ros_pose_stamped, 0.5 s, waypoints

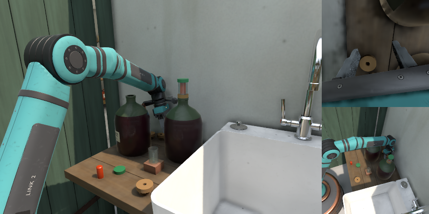R 874 -50 77, -3 -26 -97, -99 -14 7, 67. Base. Camera -7 -453 446, 87 43 -25, 43 -90 -3
pose: {position: {x: 0.8739, y: -0.0498, z: 0.0774}, orientation: {x: 0.752, y: -0.646, z: 0.072, w: 0.110}}
gripper: {position: 0.0671}
base: {forward: 0.0000, left: 0.0000, turn_left: 0.000}

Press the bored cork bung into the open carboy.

pose: {position: {x: 0.8927, y: -0.0064, z: 0.0423}, orientation: {x: 0.768, y: -0.639, z: 0.032, w: 0.029}}
base: {forward: -0.0002, left: 0.0001, turn_left: 0.000}
